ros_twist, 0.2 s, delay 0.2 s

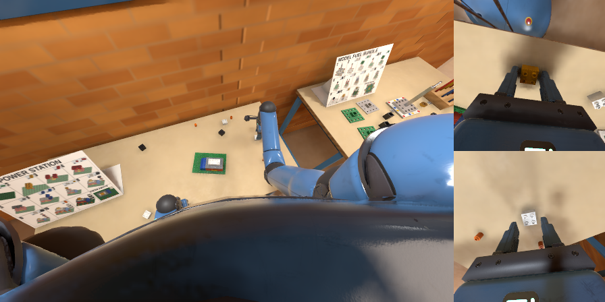R 531 -309 797, 0 0 -100, 97 -23 0, 47. L 202 189 758, 0 -1 -100, -12 99 0, 46. Base. Camera 90 -13 1582, 42 -9 -90, -22 -98 0

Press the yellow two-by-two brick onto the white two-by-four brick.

right_twist: {linear: {x: 0.000, y: 0.000, z: 0.000}, angular: {x: 0.00, y: 0.00, z: 0.00}}
right_gripper: {position: 0.047}
left_twist: {linear: {x: -0.002, y: 0.001, z: 0.002}, angular: {x: 0.00, y: 0.00, z: 0.00}}
left_gripper: {position: 0.000}
cmd_vel: {linear: {x: 0.000, y: 0.000}, angular: {z: 0.00}}
